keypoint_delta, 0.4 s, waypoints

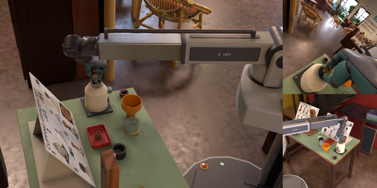R -141 958 1249, -1 100 0, 77 1 64, 19, tips 15 29 122, 24 63 123, 6 63 123, -8 28 64, -17 31 56. Camera 1132, 4 64 77, 100 -6 0

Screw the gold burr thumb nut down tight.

R499500500506500484496500515t500495500i500506500m500506500r500501501l500500502
